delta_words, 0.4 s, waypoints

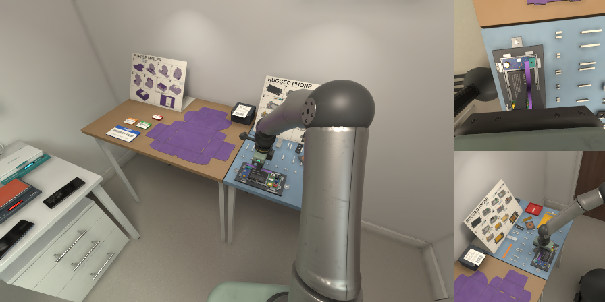R 141 634 543, 1 100 6, 41 -5 91, 8. Base. Camera 691, 0 70 71, 100 0 0

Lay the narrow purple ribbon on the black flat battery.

R left 5 down 11 near 30 ccw 1 close 2
